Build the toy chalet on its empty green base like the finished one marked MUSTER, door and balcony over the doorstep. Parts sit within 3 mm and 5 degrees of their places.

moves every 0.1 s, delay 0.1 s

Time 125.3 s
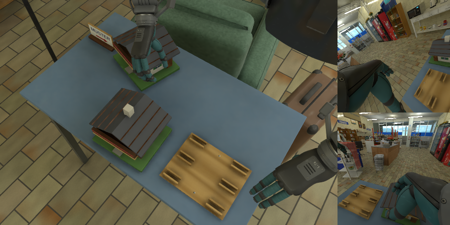C560 R490672390542585469443498418052t515514625i521580626m504581625r487581622e503641513 L559660300492600503587506548096t515512623i521394624m504394625r487393622e659664310

hold
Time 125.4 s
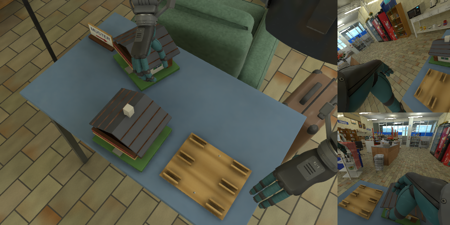C560 R490672390542585469443498418052t515514625i521580626m504581625r487581622e503641513 L559660300492600503587506548096t515512623i521394624m504394625r487393622e659664310

done
